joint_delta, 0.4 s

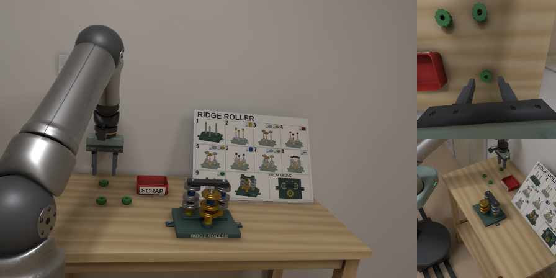R joints -27 45 18 81 -15 56 0, 521 373 890, 0 0 -100, -74 67 0, 48. Torso joints 493. Base. Camera -213 -494 1319, 81 53 -25, 57 -81 12

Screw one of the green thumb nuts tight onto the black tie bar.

R498515496506496479502500 B500500500
